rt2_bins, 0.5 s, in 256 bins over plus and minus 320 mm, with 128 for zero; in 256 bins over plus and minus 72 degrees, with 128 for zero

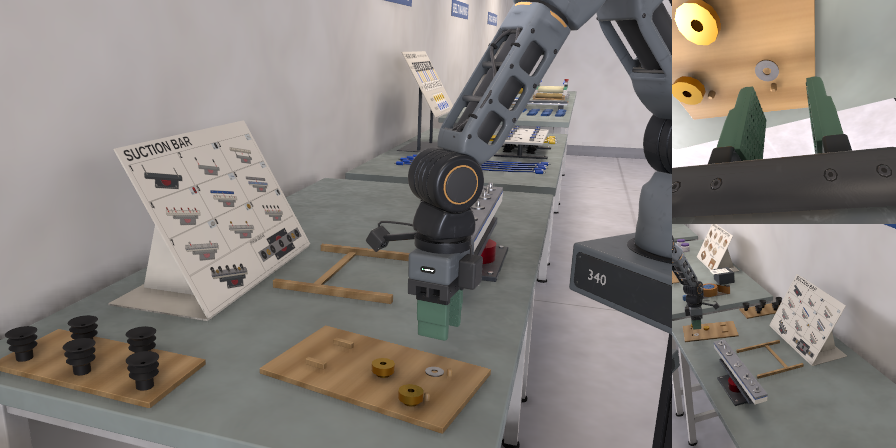R 479 -27 73, -1 0 -100, -81 -58 1, 36. Base. Camera 927 611 416, -41 -87 -27, -91 42 0

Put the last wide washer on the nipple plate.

0 132 132 118 128 128 134 157 128 128 128
